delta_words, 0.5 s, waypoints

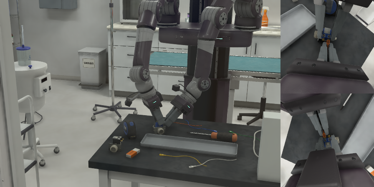R 82 581 1493, 37 92 13, 34 0 -94, 27. L 115 599 1514, -65 72 -24, -34 0 94, 9. Base. Camera 631, 0 30 95, 100 0 0

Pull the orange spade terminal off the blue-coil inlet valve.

R right 10 down 2 away 5 tipaway 1 cw 1 tipright 2 close 10 L right 6 up 2 away 2 tipnear 1 tipleft 1 close 9 B501499500
